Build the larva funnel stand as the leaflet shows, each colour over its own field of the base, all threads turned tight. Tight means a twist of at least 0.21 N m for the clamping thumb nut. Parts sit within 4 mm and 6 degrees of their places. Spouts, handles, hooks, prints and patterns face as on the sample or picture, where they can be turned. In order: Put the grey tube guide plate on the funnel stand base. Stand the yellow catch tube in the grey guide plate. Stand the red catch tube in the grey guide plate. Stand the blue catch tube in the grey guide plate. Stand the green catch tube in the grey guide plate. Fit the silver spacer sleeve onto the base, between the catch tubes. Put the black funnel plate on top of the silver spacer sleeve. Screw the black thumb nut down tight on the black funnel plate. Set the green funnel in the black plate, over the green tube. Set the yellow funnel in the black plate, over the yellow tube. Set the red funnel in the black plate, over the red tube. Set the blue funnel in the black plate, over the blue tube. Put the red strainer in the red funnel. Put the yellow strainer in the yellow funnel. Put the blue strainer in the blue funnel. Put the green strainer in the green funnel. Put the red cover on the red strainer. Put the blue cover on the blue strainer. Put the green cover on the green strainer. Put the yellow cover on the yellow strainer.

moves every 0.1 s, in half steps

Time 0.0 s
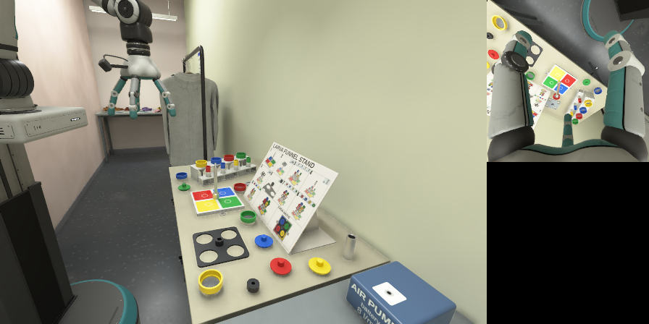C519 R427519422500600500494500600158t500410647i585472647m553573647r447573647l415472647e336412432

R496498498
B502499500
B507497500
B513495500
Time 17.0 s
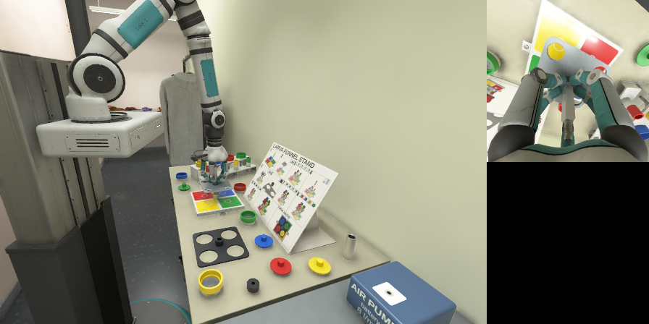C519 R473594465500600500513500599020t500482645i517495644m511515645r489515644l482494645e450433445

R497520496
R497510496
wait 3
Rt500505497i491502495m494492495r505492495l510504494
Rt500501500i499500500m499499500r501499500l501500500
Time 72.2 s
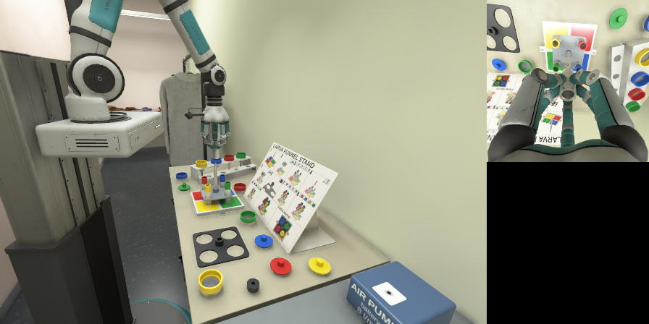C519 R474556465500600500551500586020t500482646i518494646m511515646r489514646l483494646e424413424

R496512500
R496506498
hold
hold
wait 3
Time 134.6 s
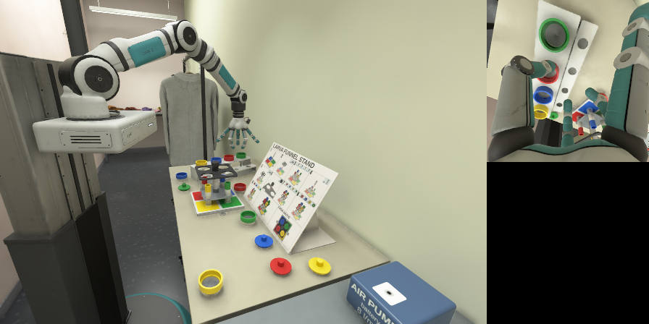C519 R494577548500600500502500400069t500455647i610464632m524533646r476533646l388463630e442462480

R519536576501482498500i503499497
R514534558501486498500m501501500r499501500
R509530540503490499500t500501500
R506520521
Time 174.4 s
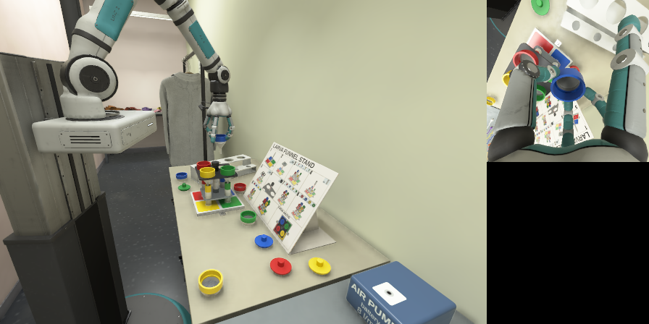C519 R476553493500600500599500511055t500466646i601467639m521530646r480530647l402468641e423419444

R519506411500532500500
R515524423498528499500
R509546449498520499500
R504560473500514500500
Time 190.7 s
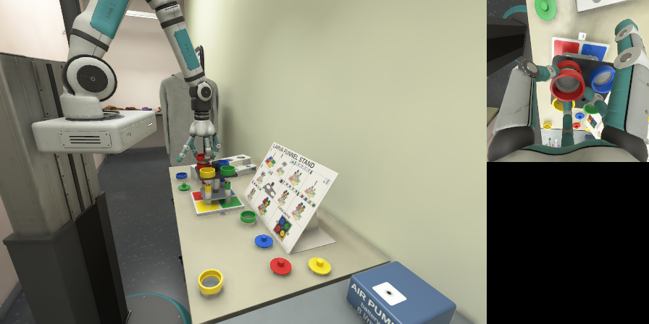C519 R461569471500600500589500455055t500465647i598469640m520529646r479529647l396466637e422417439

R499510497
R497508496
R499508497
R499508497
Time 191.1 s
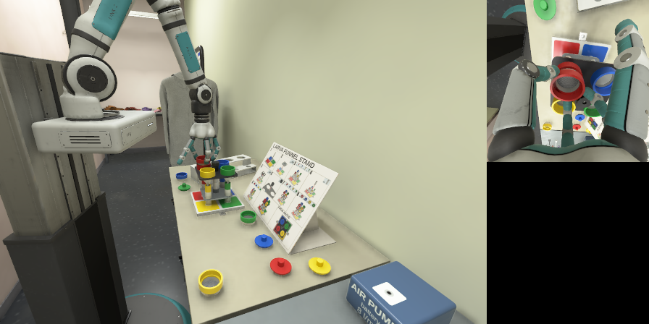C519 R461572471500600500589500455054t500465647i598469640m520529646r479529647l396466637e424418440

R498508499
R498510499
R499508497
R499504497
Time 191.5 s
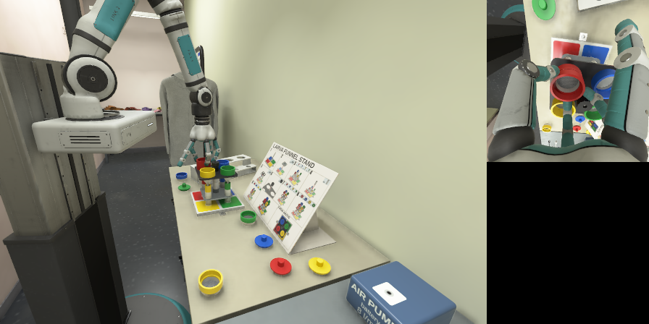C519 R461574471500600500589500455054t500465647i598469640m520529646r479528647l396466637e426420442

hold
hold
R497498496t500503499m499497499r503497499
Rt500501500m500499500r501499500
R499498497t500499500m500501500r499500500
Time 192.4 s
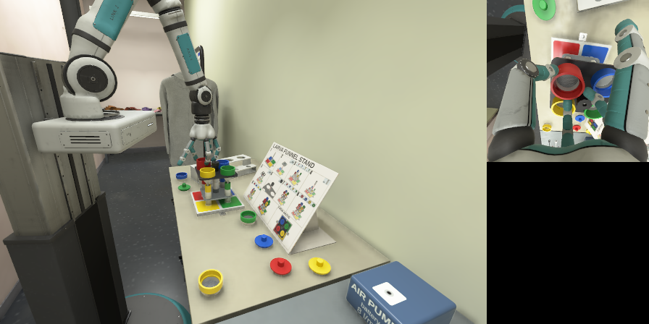C519 R461572471500600500589500455059t500462647i598469640m521530647r477530647l396466637e425419441

R499458493t500499500i502499499m501501500r499501500l499500499
R502446477t500496500i508497495m502503500r498503500l495499496
R505444458t500496500i510497493m503503500r498504500l493498494
R509464431499502502500i510497492l494498494
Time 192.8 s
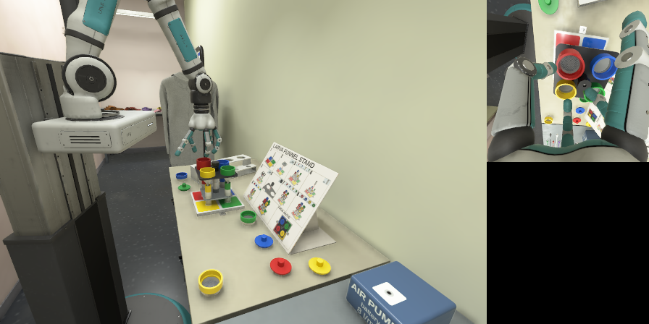C519 R462561465500600501589500455067t500458647i606466635m524533647r475534647l391465633e417414432

R515486409497504501500i507498494l496498496
R518506398498504499500i505498496l497499497
R520516394
R518524393500504500500i501499499
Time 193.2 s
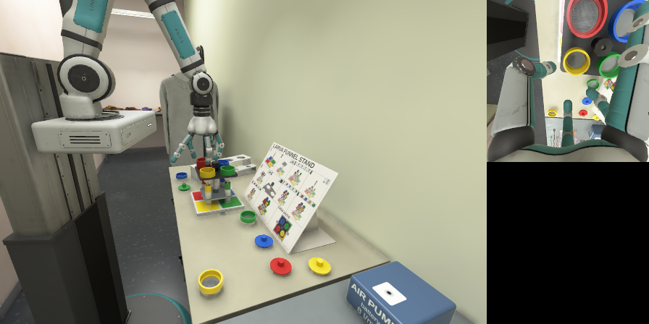C519 R466563443500600501588500453070t500457647i613464629m525534647r475535647l388463630e416413424

R517528395
R517530395498504499500
R519530396
R519532396498504499500
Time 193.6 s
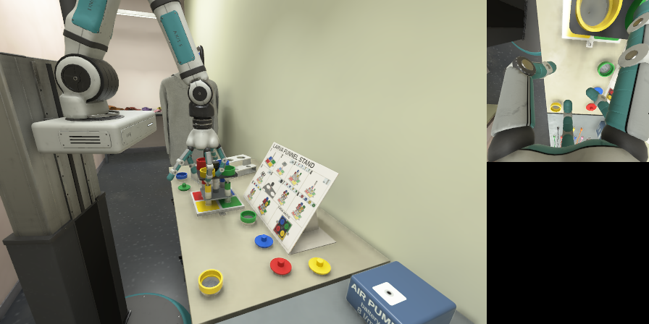C519 R470570420500600501587501450070t500457647i612463630m525534647r475535647l388463629e424415418

R519534396498504499500
R518536398498504499500
R517538397498504499500
R517538397498504499500
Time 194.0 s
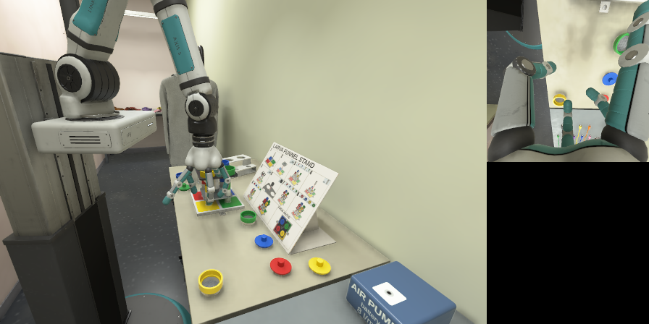C519 R474577398500600501585501448070t500457647i612463630m525534647r475535647l388463629e435420407

R518538398498504499500
R518542400
R517544401497504501500
R518548404
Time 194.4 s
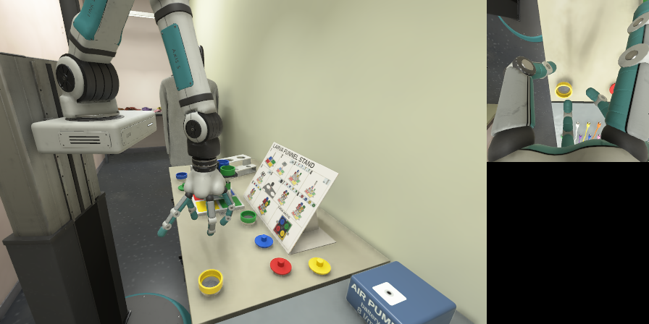C519 R478587377499600501584501445070t500457647i612463630m525534647r475535647l388463629e444428393

R517552406498502499500
R515554414498502499500
R513554428498504499500
R508550451
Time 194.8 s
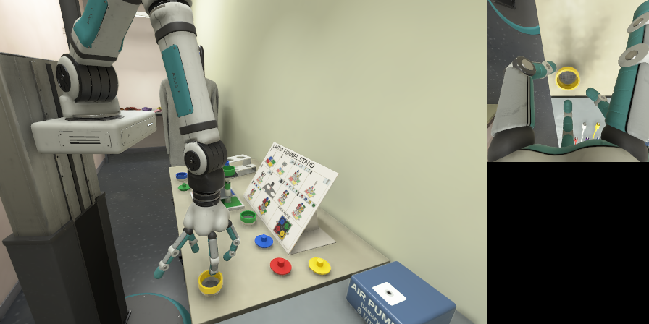C519 R482599359500600501583501444070t500457647i612463630m525534647r475535647l388463629e450440379

R503540470
R501526485
R498512495
R500504500
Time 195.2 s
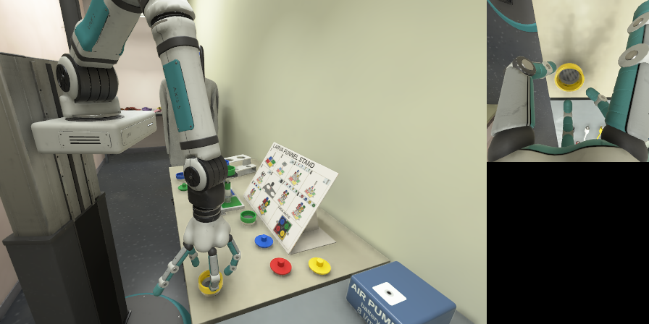C519 R482604356500600501583501444070t500457647i612463630m525534647r475535647l388463629e453445375

R499502502
hold
hold
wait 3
R498498504
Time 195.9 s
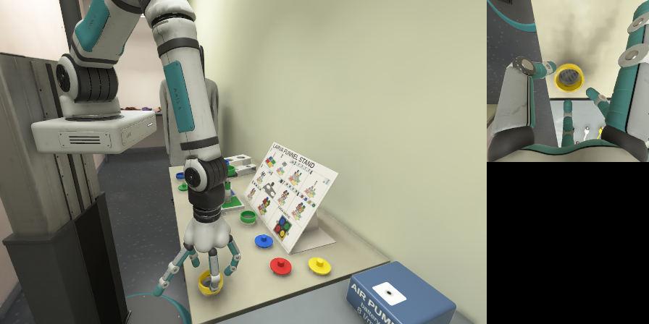C519 R482604356500600500583500444070t500457647i612463630m525534647r475535647l388463629e453446375

hold
hold
hold
R498502499
R498506499
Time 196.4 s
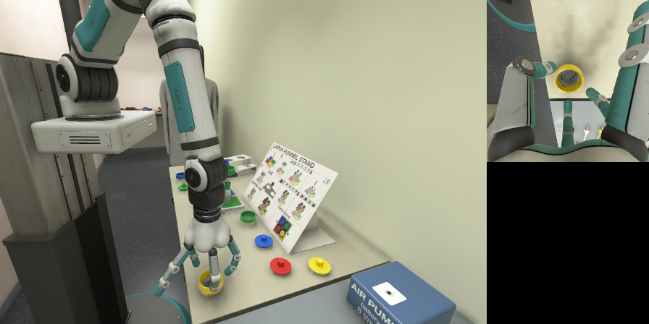C519 R482605356500600500583500444070t500457647i612463630m525534647r475535647l388463629e454446375

R500512500
R502518501t500502500m499498500r502498500
R500522500m499499499r501498499
R498522499t500505499i498501502m497496499r503496499l503501503
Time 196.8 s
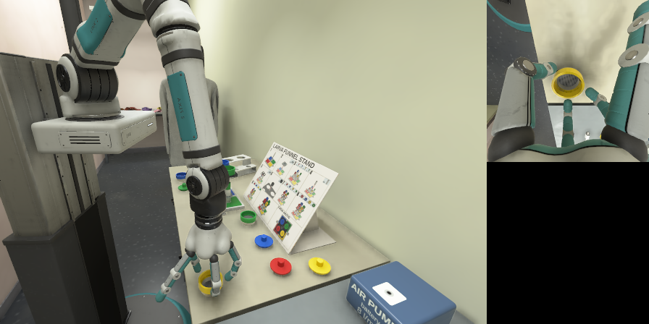C519 R483609356500600500583501444066t500459647i612463630m524533646r476534647l388463629e456449374

R501516498t500503500i500500499m498498500r502498500l499500500
R500508500t500503499i499500501m498498500r502498500l500500501
Rt500500501i502500498m500500501r500499500l499500499
Rt500499500i501500499
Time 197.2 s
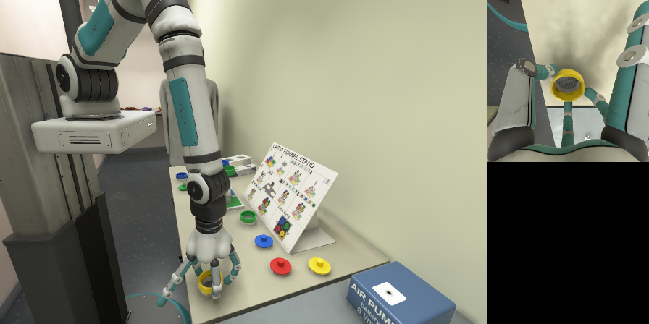C519 R483611356500600500583500444061t500462647i612464630m523531647r477531646l388464630e457451373

R497498501t500501500m499499500r501499500
Rt500505500m497496500r503496500
Rm497495500
Rt500505500m497496500r503496500
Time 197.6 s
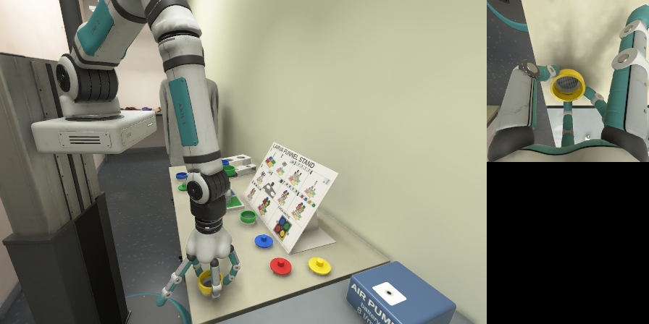C519 R483611356500600500583500444055t500465647i609465633m521529647r479529647l387464629e457451373

Rt500502499m499499499r501499499
Rt500505498i502499498m497497498r502497498l504501503
Ri499500501l506502505
Rt500505498i498501502m497496499r503496499l506502505
Ri498501502l506502504
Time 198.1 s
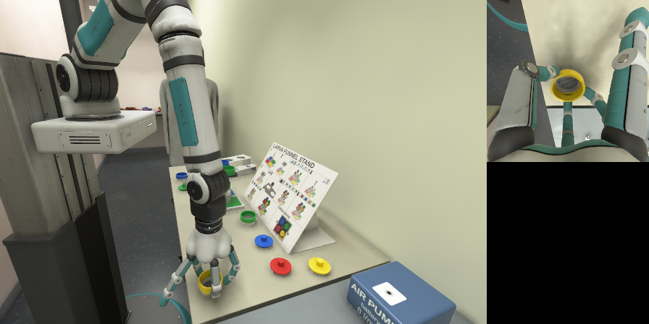C519 R483611356500600500583500444055t500465647i607465635m521529647r479529646l393465634e457451373

Ri498501502l506502504
Rl505501504
hold
R497494501i499500501l504501503
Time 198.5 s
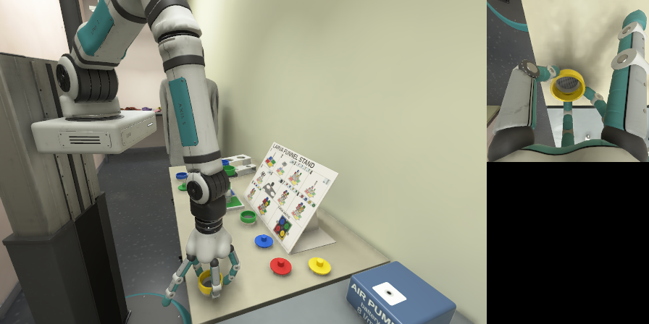C519 R483611356500600500583500444055t500465646i605466636m521529647r479529647l399467638e457451373

R498488504
R497476510
R494464522
R492450540
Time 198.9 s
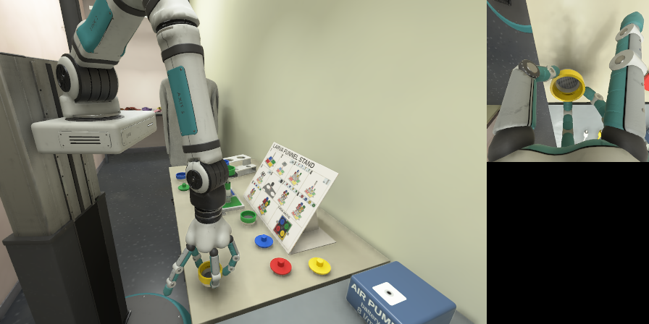C519 R482606358500600500583500444055t500465646i604466637m521529647r479529647l401468640e455447376

R488442561
R486440575
R485442586
R483446590l501501501
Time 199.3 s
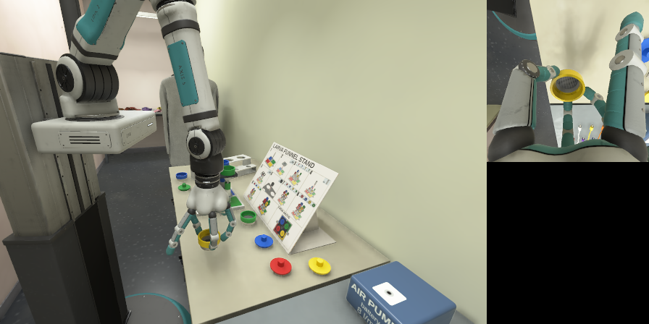C519 R480592377500600500583500444055t500465646i604466637m521529647r479529647l401468640e450435388

R483448590
R484448592
R484450592
R481452593
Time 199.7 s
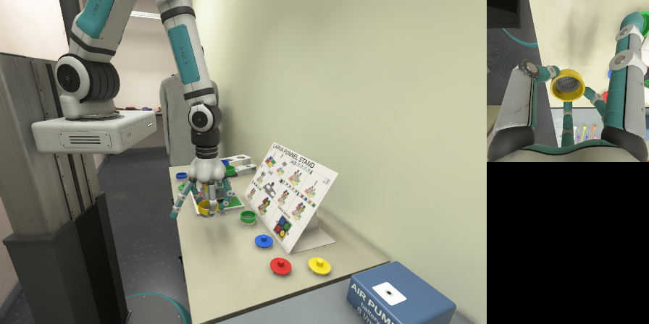C519 R476581397500600500582500443055t500465646i604466637m521529647r479529647l402469641e442424403

R483452594
R483454594
R483456594
R483458594
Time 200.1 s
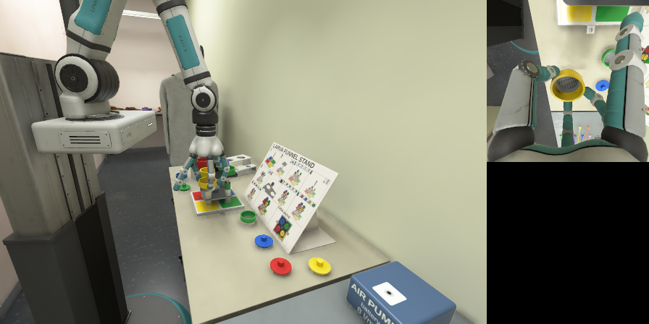C519 R473572418500600499583499444055t500465646i604466637m521529647r479529647l402469641e431417415

R482458596
R484462597
R484468597
R484480592
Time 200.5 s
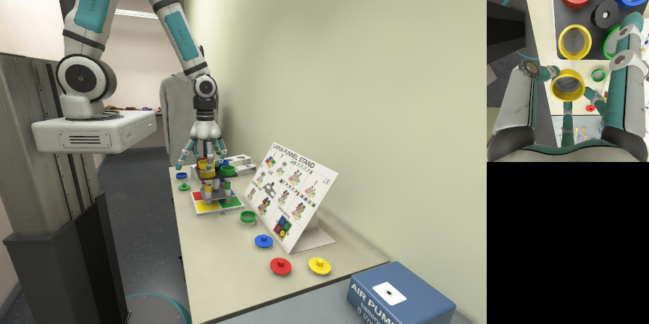C519 R469564440500600499583499444055t500465646i604466637m521529647r479529647l402469641e421414423

R487492582
R490506562
R494516539
R498514519
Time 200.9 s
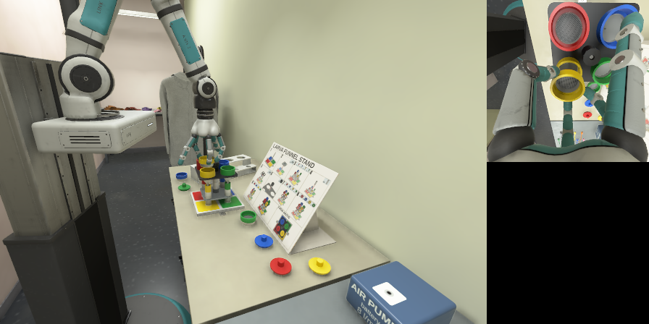C519 R467566452500600500583500444055t500465646i604466637m521529647r479529647l402469641e421415429

R499510506
hold
R499502497
hold
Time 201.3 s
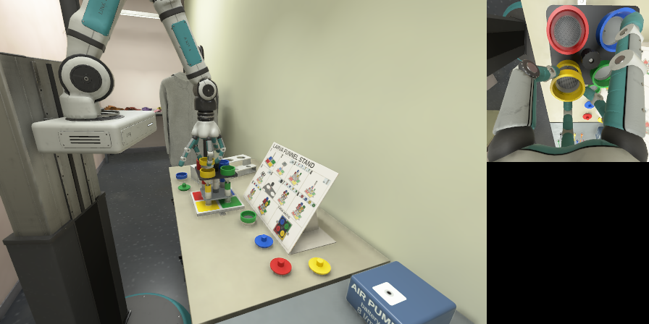C519 R467567453500600500583500444055t500465646i604466637m521529647r479529647l402469641e423415430

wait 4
R497500496
R498500495
hold
hold
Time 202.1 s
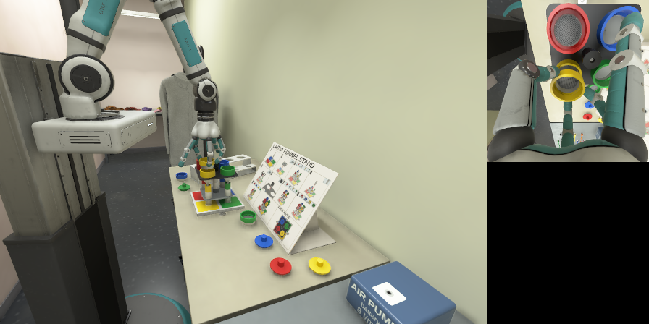C519 R467567452500600500583500444055t500465646i604466637m521529647r479529647l402469641e423416430

hold
R498500499
R498504499
R501508498
R501510498
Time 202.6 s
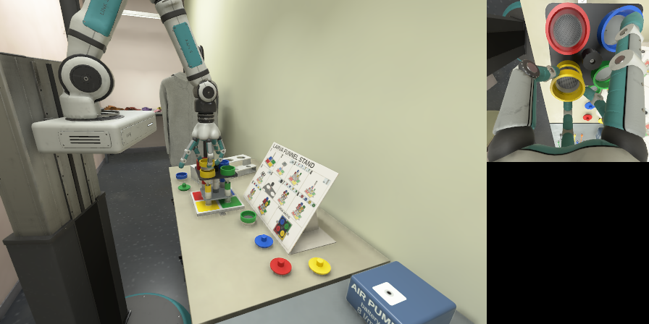C519 R467569452500600500583500444055t500465646i604466637m521529647r479529647l402469641e424416430

R499510497
R497510496
R499508497
R498508499
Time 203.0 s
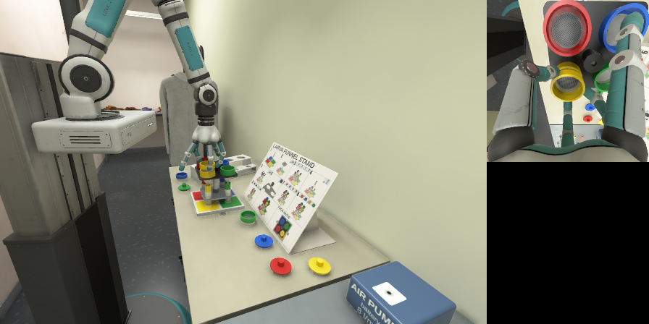C519 R467571452500600500583500444055t500465646i604466637m521529647r479529647l402469641e427417431

R498508499
R499510497
R499510497
R497506496
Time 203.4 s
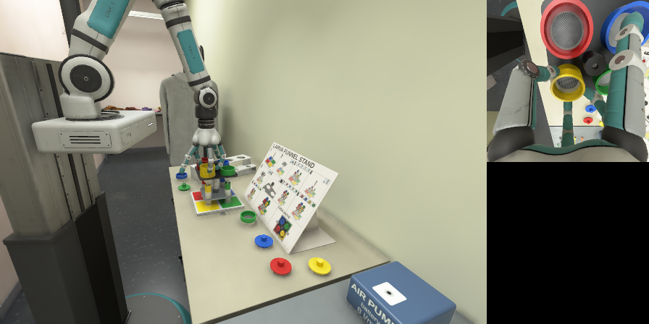C519 R467574452500600500583500444055t500465646i604466637m521529647r479529647l402469641e429419433

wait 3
R498498499t500502499m499498499r501498499
Rt500499500m500499500r500499500
Rm500501500r500501500
R499496497m500501500r500501500
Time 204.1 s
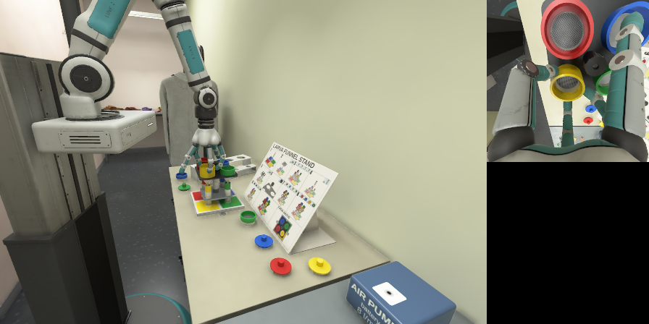C519 R467574452500600500583500444057t500463647i604466637m521529647r478530647l402469641e429419433

R499494497t500499500m501502500r499501500
R499490497r499501500
R496474498t500496500m502503500r498503500
R496458500498502499500t500499500i503499497m501501500r499501500l494498496
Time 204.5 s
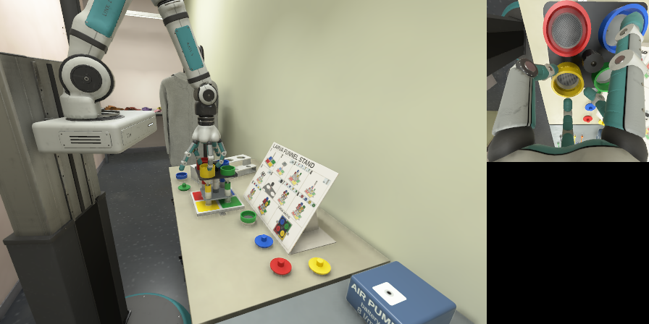C519 R467570452500600500582500443062t500461647i604466637m523531647r477532647l402468641e426417431

R488444512498506499500t500496500i505498496m503503500r498503500l490497493
R477442529500508500500i504499497m503503500r498503500l489496491
R464458551502510501500t500497500l491497493
R453480570500512500500i504499496l494498495
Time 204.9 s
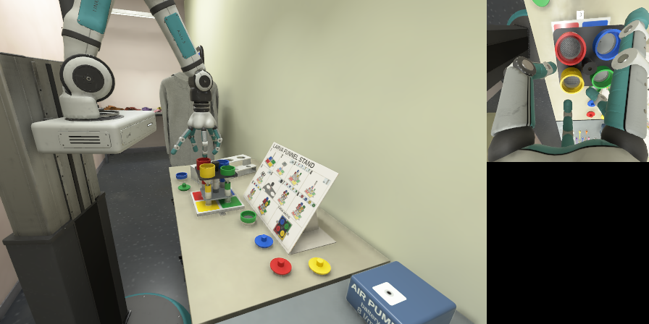C519 R463560459500600500579500439068t500458647i607465635m525534647r475534647l391465632e415413429

R445500582500514500500i504499496
R443516586502516501500l499499499
R443524586502516501500i503499498
R442528583502516501500
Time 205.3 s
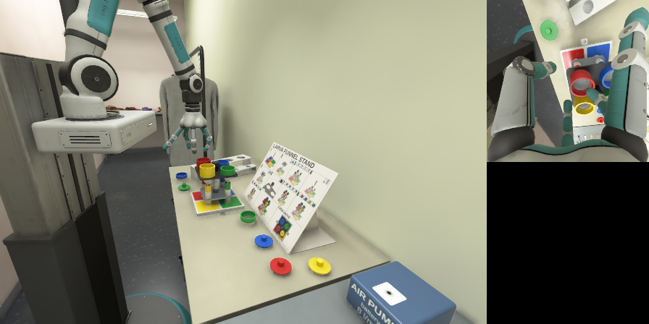C519 R451563478501600499572499430069t500457647i607465634m526535647r475535647l388463630e413414437

R444532584502518501500i504499497
R445536582502518501500i504498496
R446540580502516501500
R446544578502516501500i503499497
